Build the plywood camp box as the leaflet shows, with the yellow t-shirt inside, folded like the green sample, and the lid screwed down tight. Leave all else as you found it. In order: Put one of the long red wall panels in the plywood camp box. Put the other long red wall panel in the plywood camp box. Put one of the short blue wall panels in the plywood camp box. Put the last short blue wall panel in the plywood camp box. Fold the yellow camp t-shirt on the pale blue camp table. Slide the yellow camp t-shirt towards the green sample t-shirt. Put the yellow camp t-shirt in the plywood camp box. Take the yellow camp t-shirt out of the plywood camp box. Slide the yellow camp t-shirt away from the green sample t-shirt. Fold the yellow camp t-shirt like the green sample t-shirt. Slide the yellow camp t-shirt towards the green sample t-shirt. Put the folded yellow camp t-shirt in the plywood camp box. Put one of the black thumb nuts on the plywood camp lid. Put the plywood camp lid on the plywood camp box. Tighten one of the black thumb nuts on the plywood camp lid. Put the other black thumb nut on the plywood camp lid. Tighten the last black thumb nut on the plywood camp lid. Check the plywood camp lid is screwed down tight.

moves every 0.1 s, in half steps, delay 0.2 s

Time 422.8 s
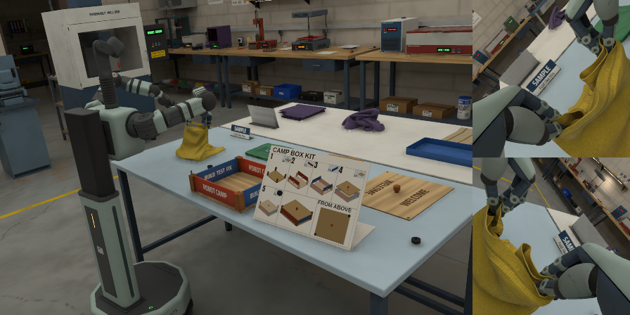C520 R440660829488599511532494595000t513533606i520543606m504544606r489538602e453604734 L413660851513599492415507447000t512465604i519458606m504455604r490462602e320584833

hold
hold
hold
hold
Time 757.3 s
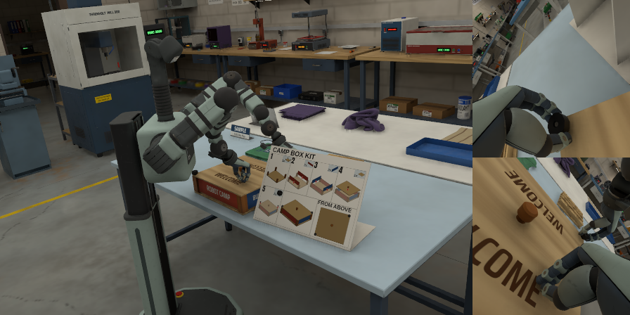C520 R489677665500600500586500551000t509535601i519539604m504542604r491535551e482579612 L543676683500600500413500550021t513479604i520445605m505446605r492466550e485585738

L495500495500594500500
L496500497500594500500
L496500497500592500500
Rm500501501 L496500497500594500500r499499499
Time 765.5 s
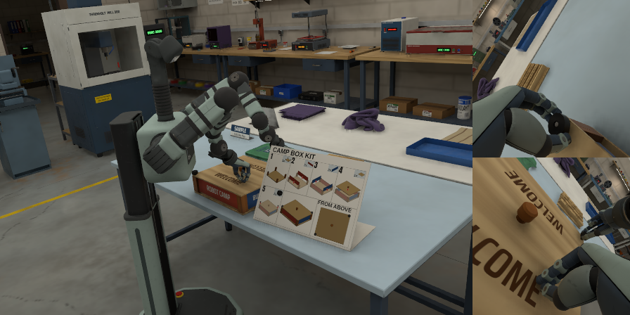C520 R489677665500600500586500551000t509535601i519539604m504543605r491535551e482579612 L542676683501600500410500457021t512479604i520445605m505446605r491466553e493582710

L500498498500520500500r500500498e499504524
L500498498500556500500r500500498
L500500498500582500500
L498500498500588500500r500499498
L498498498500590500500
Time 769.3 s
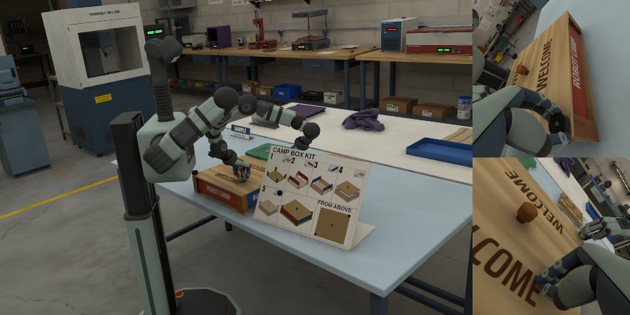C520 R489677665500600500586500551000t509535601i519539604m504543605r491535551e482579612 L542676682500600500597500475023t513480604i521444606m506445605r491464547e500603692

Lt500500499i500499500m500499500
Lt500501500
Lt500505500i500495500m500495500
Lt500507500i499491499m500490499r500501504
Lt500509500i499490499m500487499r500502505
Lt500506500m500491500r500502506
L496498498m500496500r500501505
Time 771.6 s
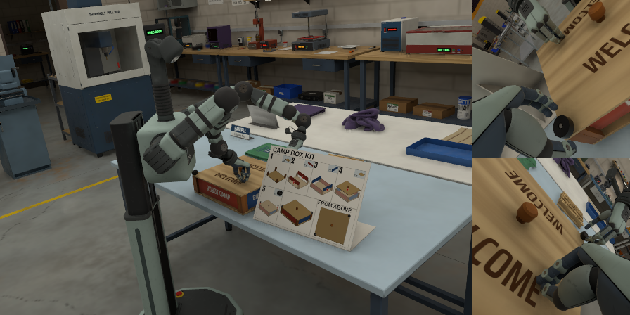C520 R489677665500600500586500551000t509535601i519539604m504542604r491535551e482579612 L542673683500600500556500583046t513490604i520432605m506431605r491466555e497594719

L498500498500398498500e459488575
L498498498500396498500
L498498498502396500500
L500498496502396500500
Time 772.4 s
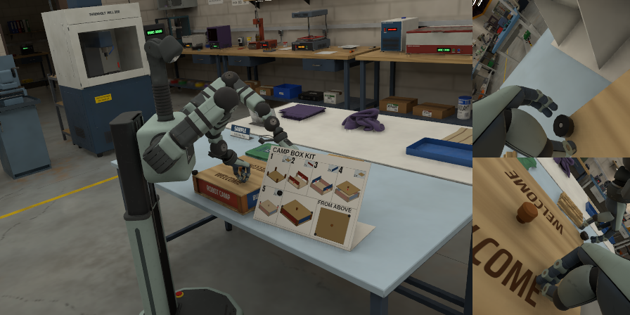C520 R489677665500600500586500551000t509535601i519539604m504543605r491535551e482579612 L542673683500600500418500557046t513490604i520432605m506431605r491466555e483585742

L502498498502400498500
L500500498502410498500e532494393
L500502496500434498500
L498508500500454500500
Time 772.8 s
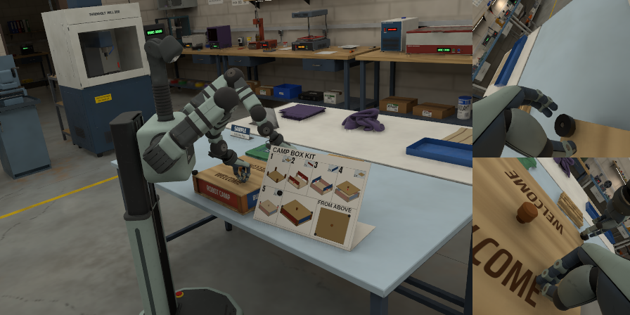C520 R489677665500600500586500551000t509535601i519539604m504542605r491535551e482579612 L542673683500600500401500488046t513490604i520432605m506431605r491466555e488579724

L498514500500470500500
L498516498500482500500
L498508498500492500500
hold
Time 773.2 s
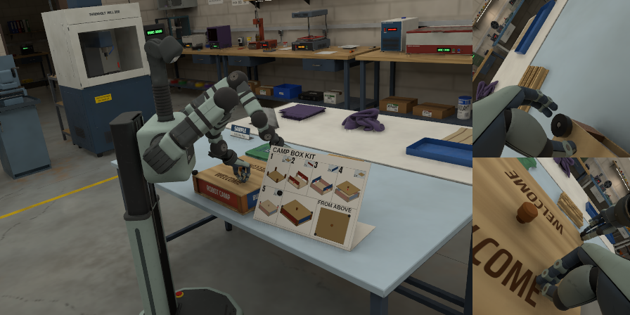C520 R489677665500600500586500551000t509535601i519539604m504542605r491535551e482579612 L542675683501600500409500458046t513490604i520432605m506431605r491466555e492581712

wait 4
L500500500
hold
hold
hold
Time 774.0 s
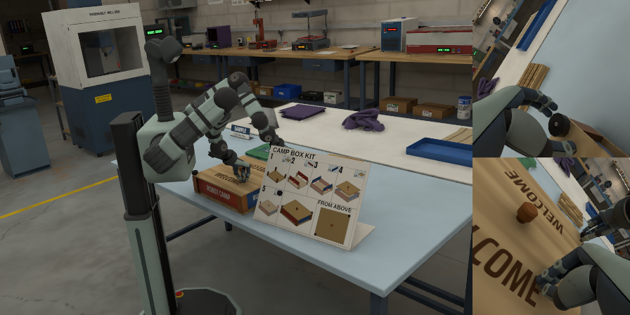C520 R489677665500600500586500551000t509535601i519539604m504543605r491535551e482579612 L542676683501600500410500456046t513490604i520432605m506431605r491466555e493582710

L498500498t500496500i500503500m499502500
Lt500494500i500505500m499505500
L500500498i500505500
Lt500495500i500505500m500504500
L498500498t500496500i500504500m500504500
Li500504500m500504500
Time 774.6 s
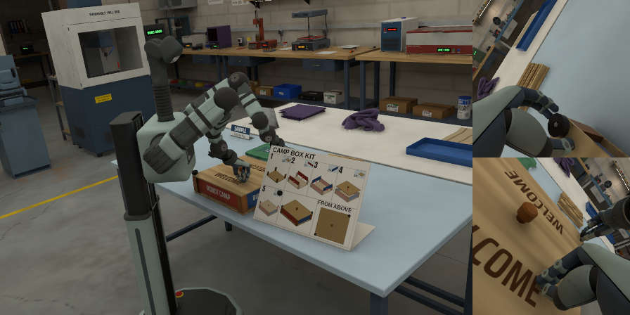C520 R489677665500600500586500551000t509535601i519539604m504543605r491535551e482579612 L542676683501600500410500456038t513486604i520436605m505435605r491466555e493582710

Lt500497500i500504500m500504500
Lt500496500i500504500m500504500
Lt500496500i500504500m500504500
Lt500496500i500504500m500504500
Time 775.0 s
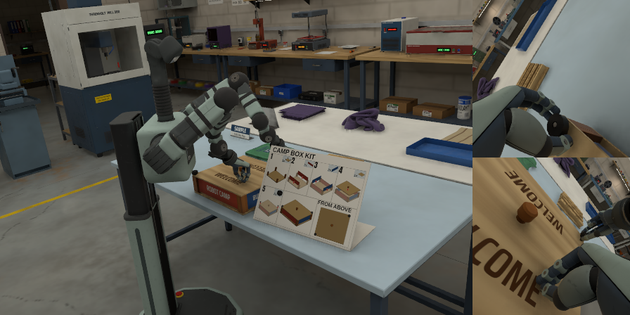C520 R489677665500600500586500551000t509535601i519539604m504543605r491535551e482579612 L542677683500600500410500456029t513482604i520441605m505440605r491466555e493582710

Lt500501500i500499500m500504500
Lt500496499i499501500m500501500
Lt501485496i499506498m500505498r500499498
Lt502476493i499511497m500509496r500500497
L498498498500506500500t502482495i499508498m500507497
L500498498500536500500i499508498m500507497r500500498
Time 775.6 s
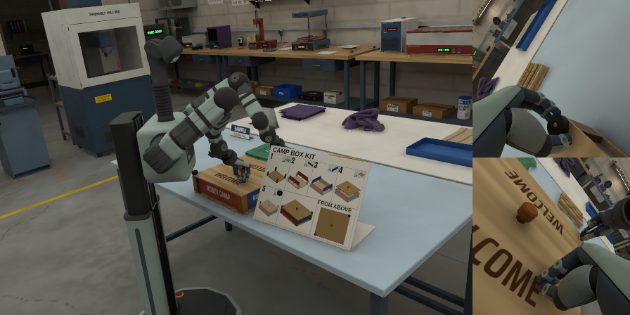C520 R489677665500600500586500551000t509535601i519539604m504543605r491535551e482579612 L542677683500600500410500456024t513480604i520444605m505444605r491466555e493582710

L500498498500570500500t502482495i499509498r500500498
L498498498500588500500t502481494m500508497r500500498
L498500498500590500500r500500498e474518606
L500500498500590500500
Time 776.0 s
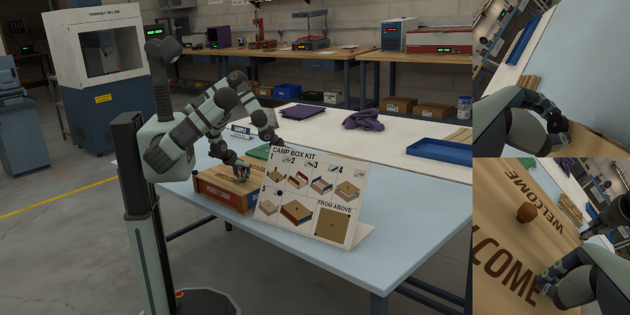C520 R489677665500600500586500551000t509535601i519539604m504543605r491535551e482579612 L542677683500600500402500481022t513479604i520444605m505444605r491466552e491581718

L500498498500592500500i498510497r500499498
L500498496500592498500t501479493i498511497m500509497r500499498
L498500496500590498500t502477492i498512496m500510496
L498498496500592500500t502476491r500499499
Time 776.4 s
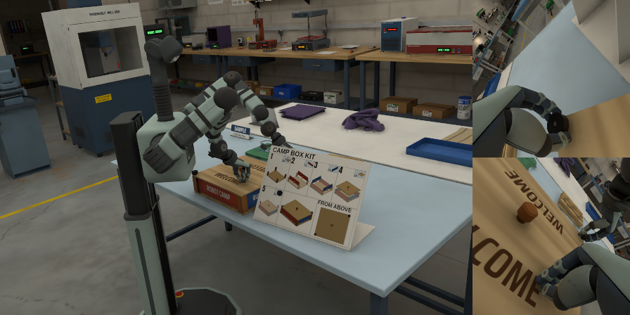C520 R489677665500600500586500551000t509535601i519539604m504542605r491535551e482579612 L542676683500600500412500547022t513478604i520444605m505445605r491466549e485585738

L498498496500592500500i499512496r500499499
L498498496500592500500
L498498496500590500500
L498498496500590500500
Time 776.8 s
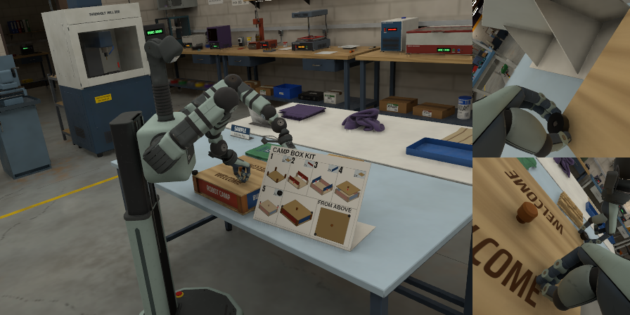C520 R489677665500600500586500551000t509535601i519539604m504542604r491535551e482579612 L542676683500600500460500592021t513478604i520444605m505445605r491464548e486589740

L496498497500584500500
L496498497500554500500
hold
hold
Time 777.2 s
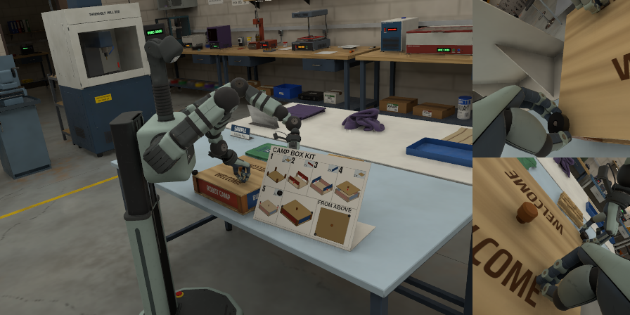C520 R489677665500600500586500551000t509535601i519539604m504542604r491535551e482579612 L543677683501600500525500597021t514478604i521444605m506445605r491464547e493592729

L496498498
Rt500501500 L496498498502506500500
L496498498502536500500t500476491i498513496
L496498498500560500500
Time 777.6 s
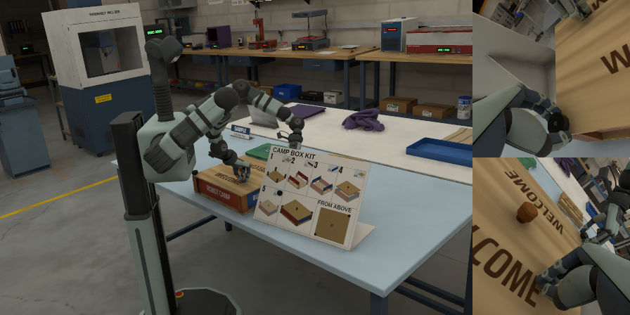C520 R489677665500600500586500551000t509535601i519539604m504542604r491535551e482579612 L543677682501600499533500595021t514478604i521444605m505445605r491464547e494593727

L498498498500546500500
hold
hold
hold
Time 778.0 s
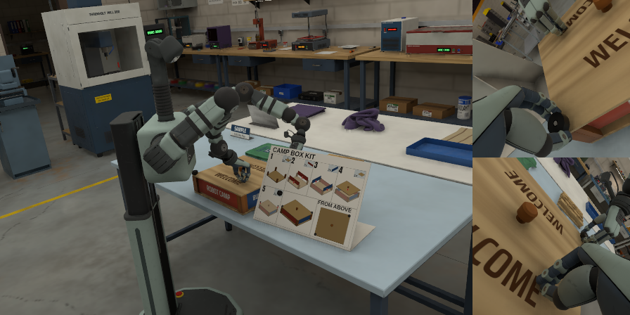C520 R489677665500600500586500551000t509535602i519539604m504542604r491535551e482579612 L543677682500600499559500580021t515478604i520444605m505445605r491464547e497595720

Lt498476492
L496498498500520500500
L496498498500554500500
L498498498502558500500
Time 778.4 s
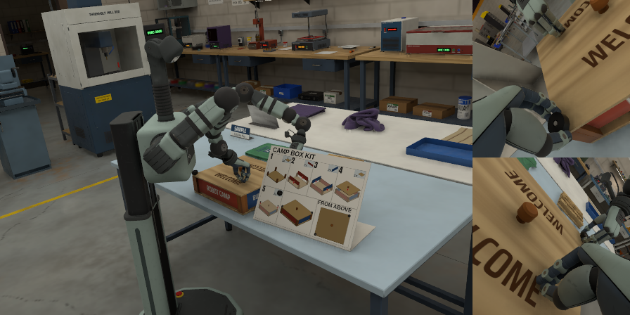C520 R489677665500600500586500551000t509535602i519539604m504542605r491535551e482579612 L542677682501600499561500579021t515478604i520444605m505445605r491464547e498596719

L498498498502532500500
hold
hold
L496498500500532500500t496477491
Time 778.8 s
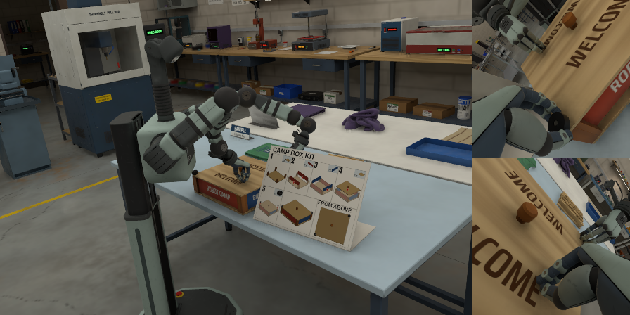C520 R489677665500600500586500551000t509535602i519539604m504543605r491535551e482579612 L542677682500600500582500557021t516478604i520443605m505445605r491464547e500599711

L496498500500558500500
L498498498500544500500
L498498498500518500500t494477491
hold
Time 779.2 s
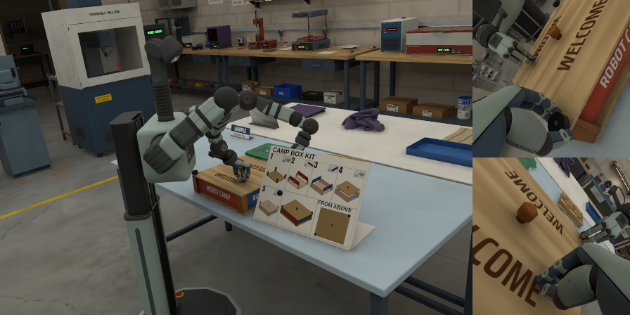C520 R489677665500600500586500551000t509535602i519539604m504542605r491535551e482579612 L542677682500600500593500535021t518477604i521443605m505445605r491464547e501601707

Lt492478492
hold
hold
Rt499502499 L498498498500532498500t491478491
L498498498500558498500e502514453
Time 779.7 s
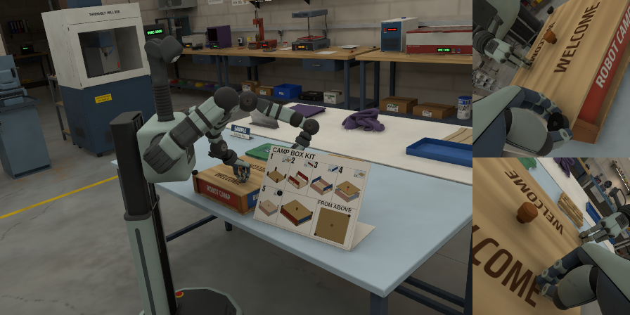C520 R489677665500600500586500551000t509535602i519539604m504542605r491535551e482579612 L542677682500600500595500533020t517477604i521444605m505444605r491464547e501603705

L497496494502544500500
hold
Lt489478491i498512496
L498496496
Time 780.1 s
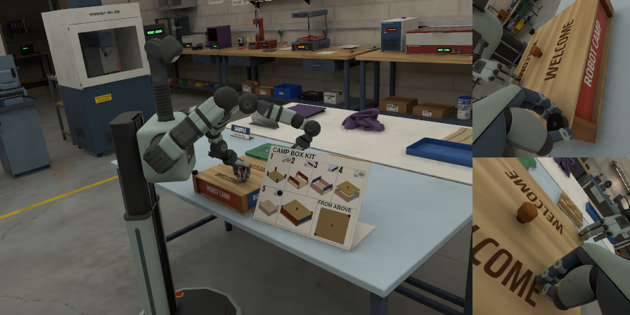C520 R489677665500600500586500551000t509535601i519539604m504542604r491535551e482579612 L542677683500600500600500506019t518477604i520445605m505445605r491464547e501604699

L498496496500508500500
L498498496500534500500t488478491
L499498494500556498500
L499496494500544498500
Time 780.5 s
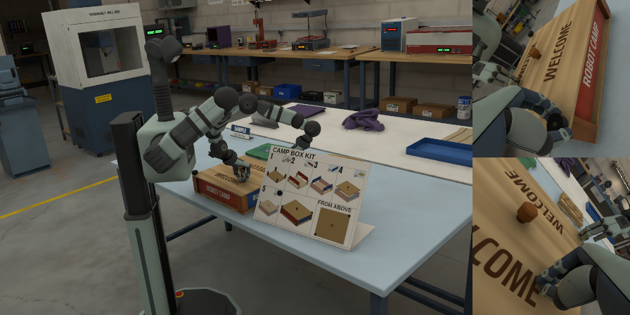C520 R489677665500600500586500551000t509535601i519539604m504542604r491535551e482579612 L542677683500600500600500502019t518476604i520444605m505445605r491464547e501604699

hold
hold
L498498496500530500500
L498498496500552500500
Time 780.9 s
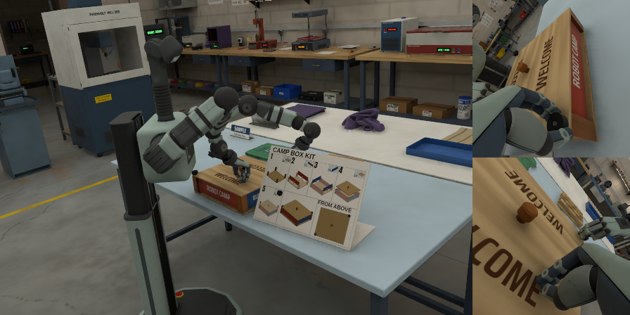C520 R489677665500600500586500551000t509535601i519539604m504542605r491535551e482579612 L542677683500600500598500479020t518476604i520443605m505444605r491464547e501605694

L498496496500540500500
hold
hold
L498498496500532498500e498510486
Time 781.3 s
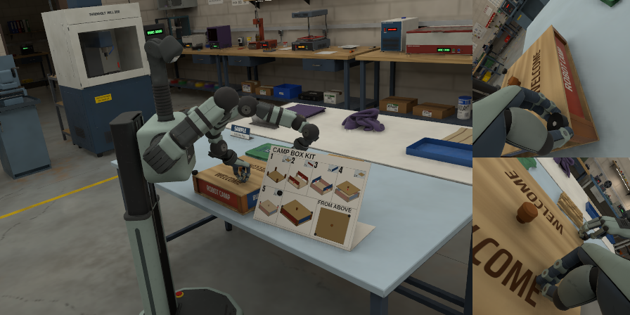C520 R489677665500600500586500551000t509535601i519539604m504543605r491535551e482579612 L542677683500600500590500456020t519476604i520443605m504445605r491464547e500604689

L497498494500554498500
Rt500501499 L497496494500542500500e498512480
Rm500502501 Li499508497m501512495
Li500504499
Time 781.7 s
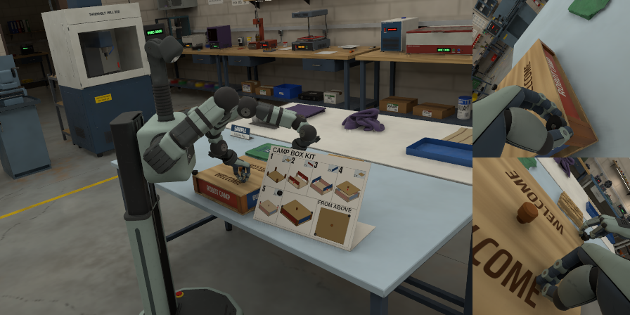C520 R489678665500600500586500551000t509534601i519538604m504541604r491535551e482579612 L543677683501600500578499437017t517475604i520448604m505444605r491464547e500605687

hold
hold
hold
Lt490480492i500501500
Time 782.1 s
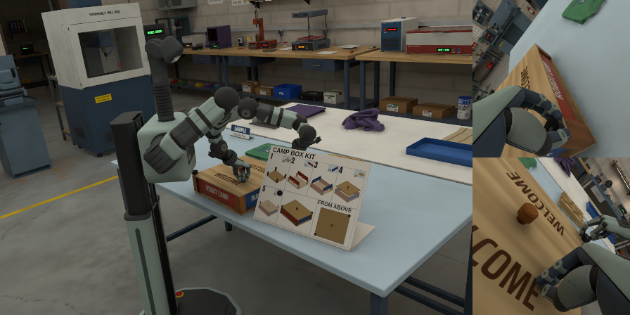C520 R488678664500600500586500551000t509534601i519537604m504542604r491535551e482579612 L543677682500600500576500435015t515475604i520451603m506444605r491464547e500606686

hold
hold
hold
Lt491481492i498504498
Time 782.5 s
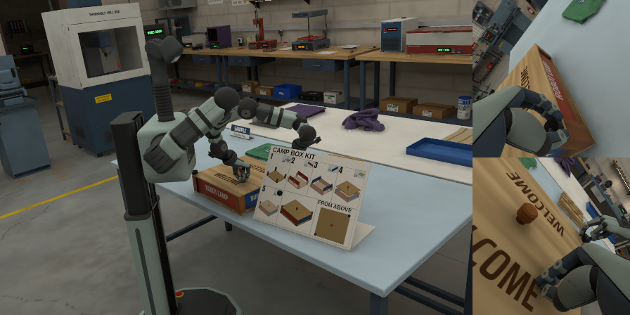C520 R488678664500600500586500551000t509534601i519537604m504542604r491535551e482579612 L543677682500600500576500435015t513475604i520451603m506444605r491464547e500606686

hold
hold
Rm500503502 Lt497479492i500504499m499512496
L492496497
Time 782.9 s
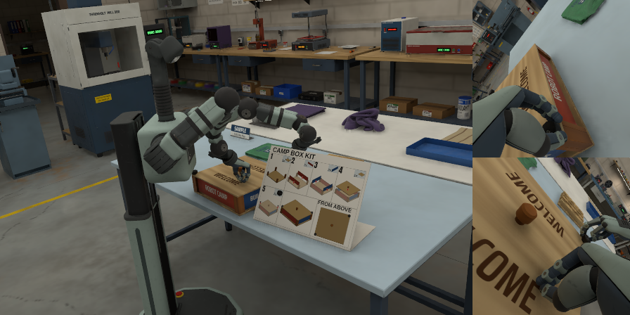C520 R489678665500600500586500551000t509534601i519537604m504541604r491535551e482579612 L543677682500600500576500435012t509474603i518455602m507446604r491464547e500606686

Lt499479492
Lt499480492i500502500m498511496
Lt500480492m498512496
Lt500481493
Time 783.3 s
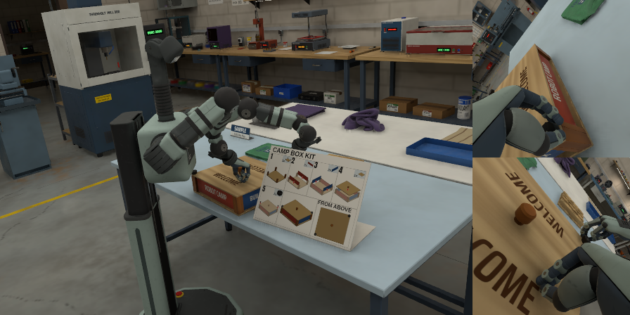C520 R488678665500600500586500551000t509534601i519538604m504542604r491535551e482579612 L543677682501600500575500434006t508472603i518458601m507447604r491464547e500606686

Lt500482493i500502500m498513495
Lm498513494
Lt500483493i499502499m498514494
hold
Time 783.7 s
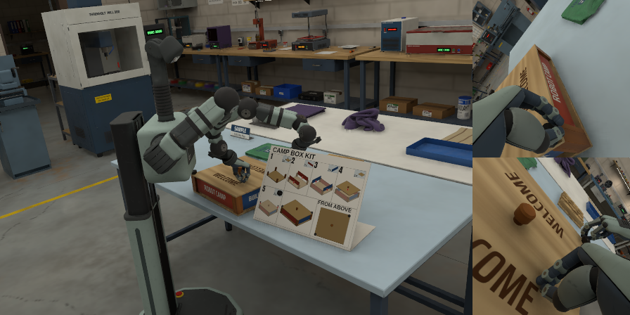C520 R488678665500600500586500551000t509534601i519538604m504542604r491535551e482579612 L543676682500600500575500434001t510468602i518460601m507449605r491464547e500606686

Lt501483493i500502499
Lt505485493i500504499m497509496
Rt500501500
Lt503509504i501492504m499498502r500501504
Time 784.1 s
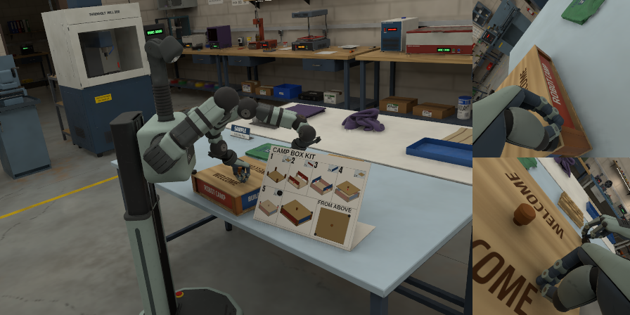C520 R488678665500600500586500551000t509534601i519538604m504542604r491535551e482579612 L542676682500600500575500434000t509462601i519459602m507454603r491464547e500606686

Lt502506504i501496503r500502508
Rt500501499 Lt502507504m500498501
R498496498 L498492500t501509501i500493500m500494500
R498486498 L500484502t501511500i500490500m500490499
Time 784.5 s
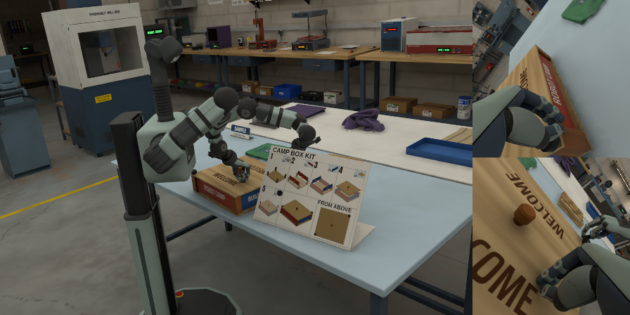C520 R488678664500600500586500551000t509534601i519538604m504542604r491535551e482579612 L542676682500600500575500434000t512466604i520454605m506452605r491466553e499606686

R498472500t500502499i500501500 L498472502500494500500t500512500i500487500m500488499
R498462500t501511496i499496498m500495497 L496462500500486500500t500512500i500488500m500489500
R498460500t502519491i498492496m499490494r500500499 L496458500500476500500t500512500i500488500m500490500
R498464498t503519491r500501498 L496462500500468500500t500511500i500490500m500492501
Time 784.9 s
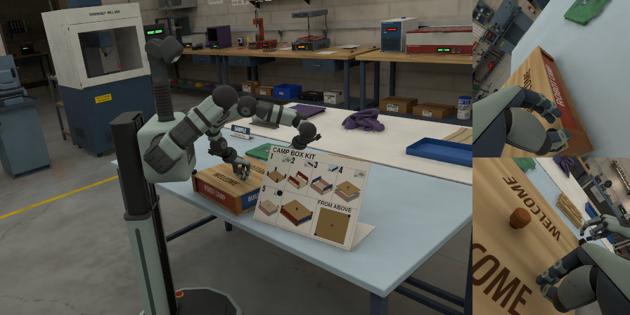C520 R488674664500600500586500551000t509535600i519537604m504544606r491535551e481577611 L543672682500600500577500437023t513478604i520443605m505441605r491466555e499604687

R498476498t502508496i500501500m502495497 L496476500500444500500
R498490500t501499500i502507503m503498499r500501498 L496490500500416500500
Rt501496501i502507503m503500500r500501498 L498498502500400500500m500499500
Rm502499500r500500499 L498500502500398500500
